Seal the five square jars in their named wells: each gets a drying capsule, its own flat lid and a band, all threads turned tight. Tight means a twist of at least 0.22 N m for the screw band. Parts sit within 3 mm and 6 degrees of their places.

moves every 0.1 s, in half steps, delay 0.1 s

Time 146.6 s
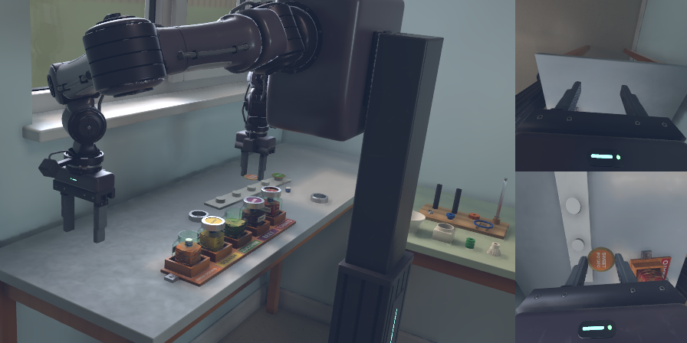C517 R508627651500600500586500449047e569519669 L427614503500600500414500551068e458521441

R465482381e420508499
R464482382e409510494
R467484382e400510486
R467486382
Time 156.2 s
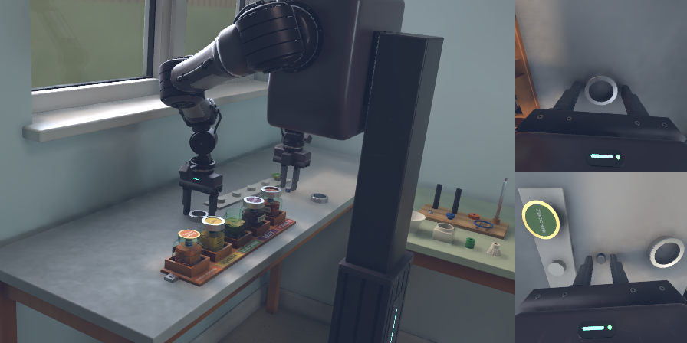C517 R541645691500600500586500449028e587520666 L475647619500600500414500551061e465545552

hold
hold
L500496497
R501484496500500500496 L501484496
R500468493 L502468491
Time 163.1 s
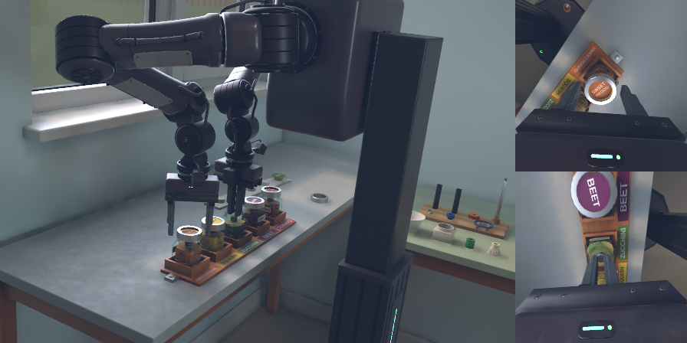C517 R498628582500600501586500449010e511527647 L474626541500600500401500489068e433525489

R503492500 L503500500500478500500
R503476500 L502502501500440500500
R502468501 L502502501500420500500e503514492
R500466500 L503502500500422500500
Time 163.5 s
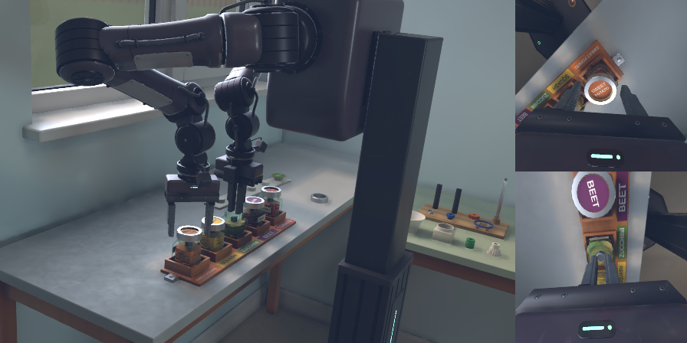C517 R499625582500600501586500449011e511525647 L474626541500600500408500460068e433527487

R503474500 L503502500500444500500
L503500500500476500500
L503498500500494500500
hold
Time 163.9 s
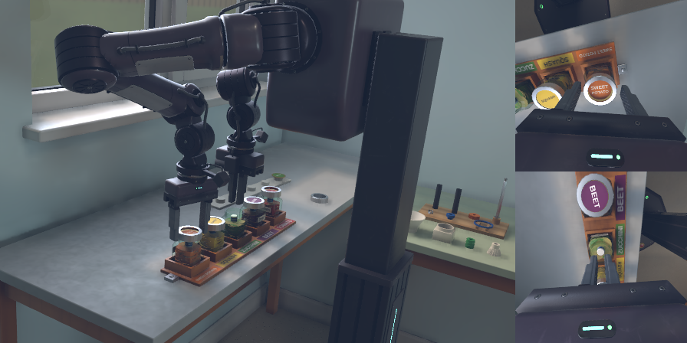C517 R499620582500600501586500449011e511523648 L474626541500600500427500432068e434529486

hold
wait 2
L503500502
L505500504
hold
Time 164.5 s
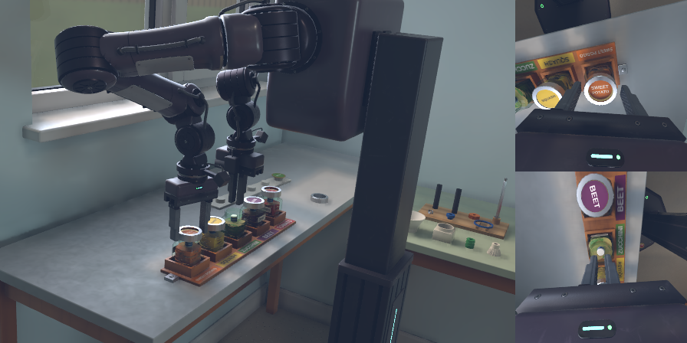C517 R499621582500600501586500449011e511523648 L475627541500600500427500432068e434529487

hold
hold
R503486502499500502540
R504472511499500502540
R512470537500500500540e533472533 L503498500
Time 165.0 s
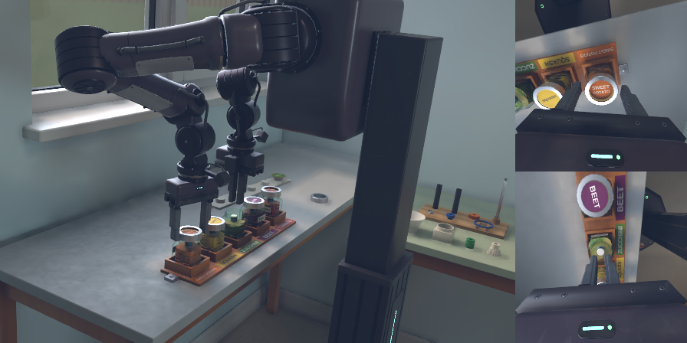C517 R499618583499600500586501449011e513521650 L475627541500600500427500432068e434529487

R520478566500500500540e559466548
R528492595500500500540
R534506614500500500529
R536514621
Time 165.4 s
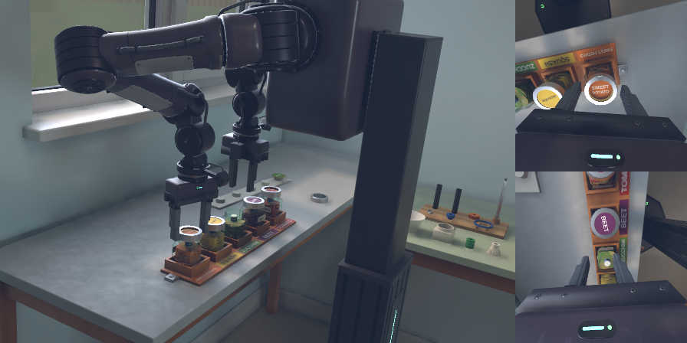C517 R503615599500600500586501449051e533516663 L475626541500600500427500432068e434529487

R535514622
R535512619500500500500
R534514617
R531516617
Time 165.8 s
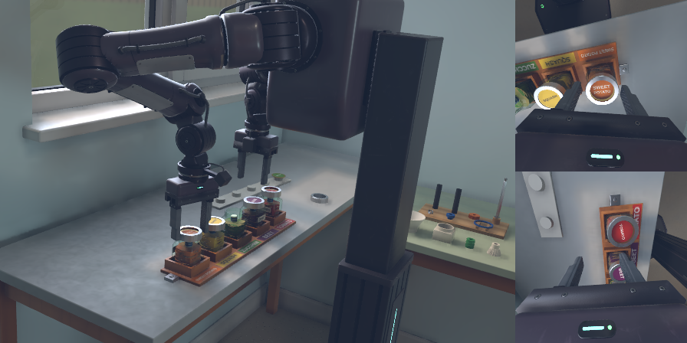C517 R511618627500600500586500449062e564515670 L475626541500600500427500432068e434529487

R531518617
R531522617
R533524615
R533524615
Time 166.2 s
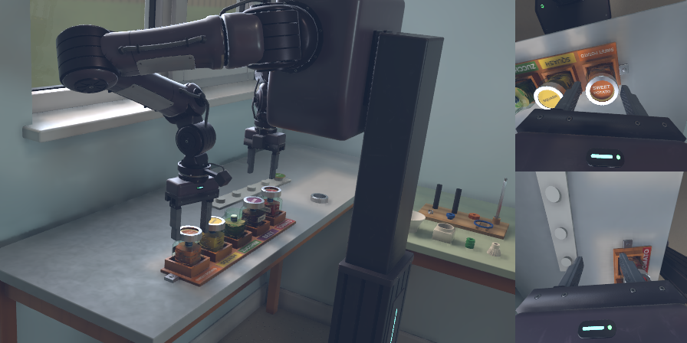C517 R518623653500600500586500449062e581516668 L475626541500600500427500432068e434529487

R531522614
R533522615
R533524615
R531524614
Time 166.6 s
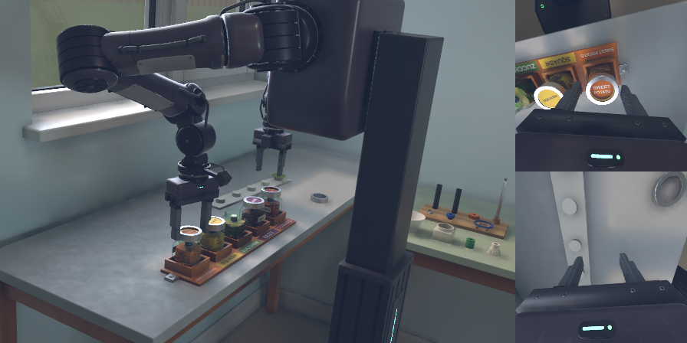C517 R525629680500600499586500449062e584517667 L475626541500600500427500432068e434529487

R532524613
R531522611
R530520603
R522514577
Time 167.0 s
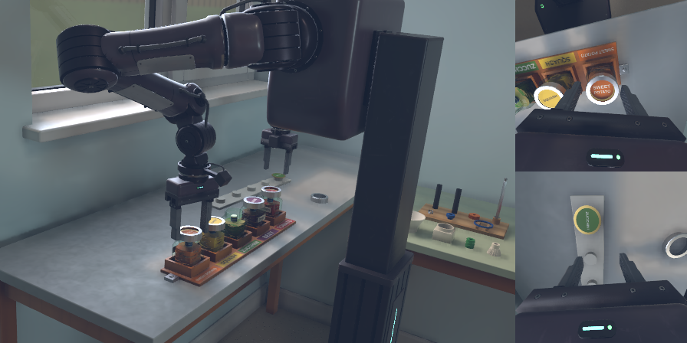C517 R532635706499600499586500449062e577520668 L475626541500600500427500432068e434529487

R514506548
R506500522
R503498502
R502498497
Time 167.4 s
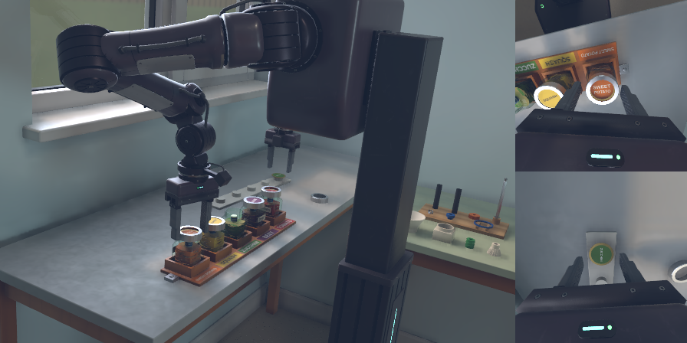C517 R534637716499600500586500449062e573521669 L475626541500600500427500432068e434529487

hold
R501500498
R502510497
R502522497
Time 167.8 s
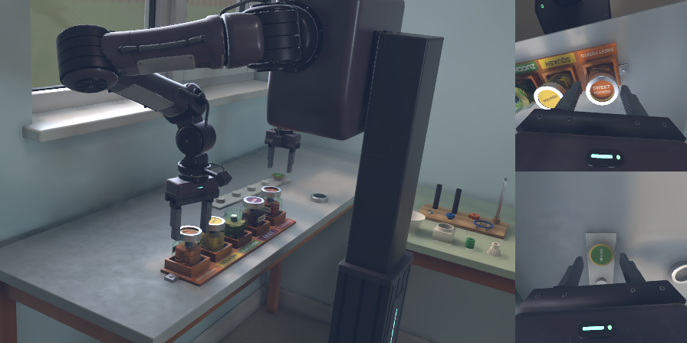C517 R534637716500600500586500449062e572522669 L475626541500600500427500432068e434529487

R500522497
R500516497
R501508496
hold
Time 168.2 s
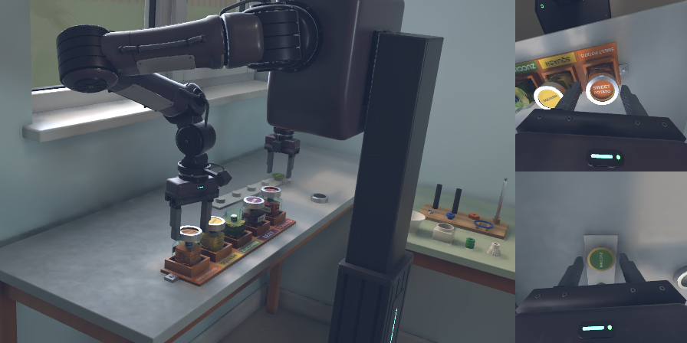C517 R534642716500600500586500449062e570524669 L475626541500600500427500432068e434529487

hold
R501498498
hold
R501498498501500498482 L500500497500500500473
hold
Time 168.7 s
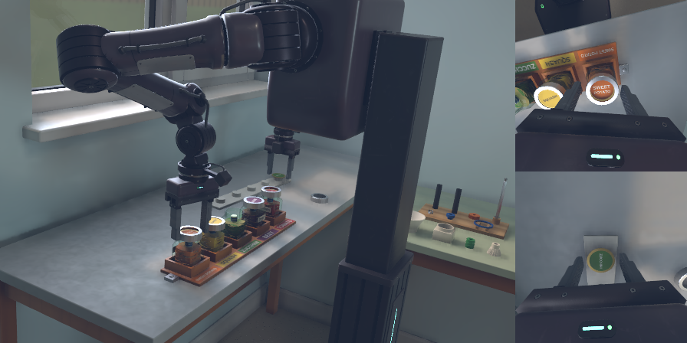C517 R534643716500600500586500449062e570524669 L475626541500600500427500432068e434529487

R501496496500500500500
R501496496
hold
hold
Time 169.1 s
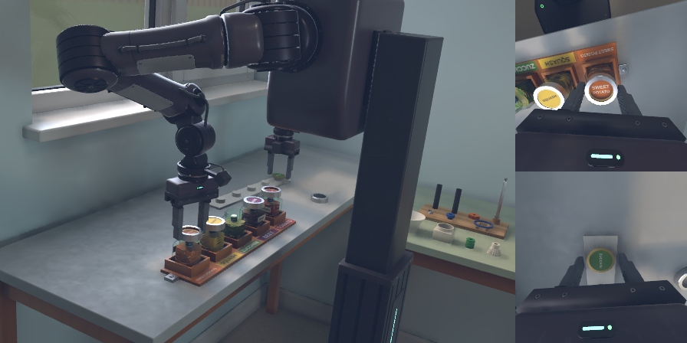C517 R534642715500600500586500449047e570524669 L475626541500600500427500432055e434529487

R500496497 L501498498500508500500
R501482496 L501500498500548500500e494488511
R500466490500500500496 L502500497500590500500
R493454470 L502500497500610500500
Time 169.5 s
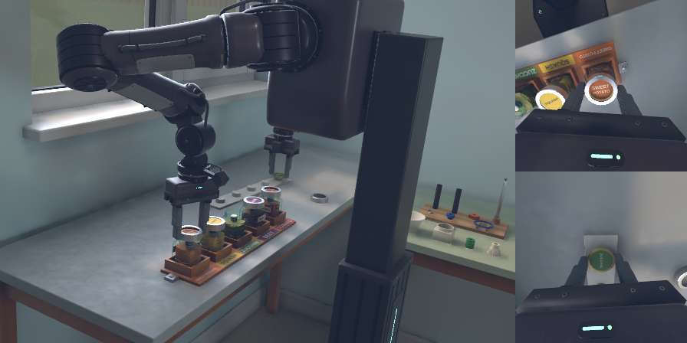C517 R534640715500600500586500449047e573522669 L475627541500600499412500453055e433527488

R486450442 L502500497502612501500e495480514
R478458410 L502500497501612498500
R472470388 L501500498500612500500
R468476380 L501500498500612500500e494478518
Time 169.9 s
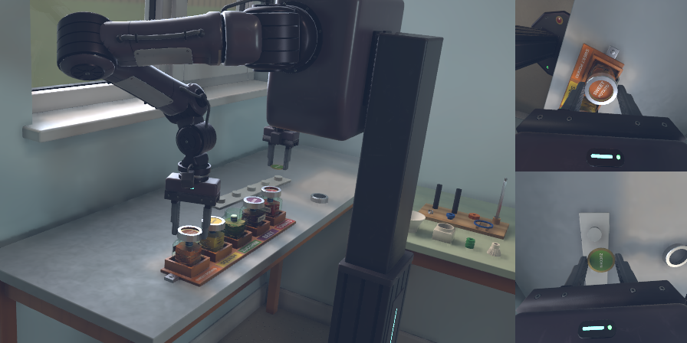C517 R530631700500600501586500449047e584518667 L475627541500600500407500537055e432523491

R468478377 L501500498501612498500
R468476377e502494501 L501500498501612498500
R469476379e488494503 L501500498500612500500e500496507
R468476380e477496507 L501500498500612500500
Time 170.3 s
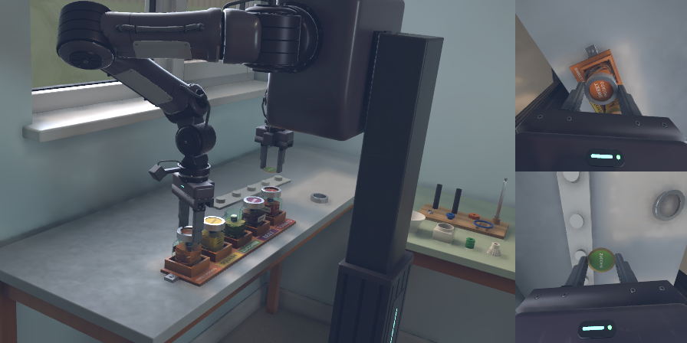C517 R523626673500600501586500449047e585517667 L475627541500600500468500595055e432520494

R469478379e463498509 L501500498501612498500e498496499
R469478379 L501500498501612498500e500506490
R469480379 L501500498503612500500
R469484379 L501500498503612500500e503504492
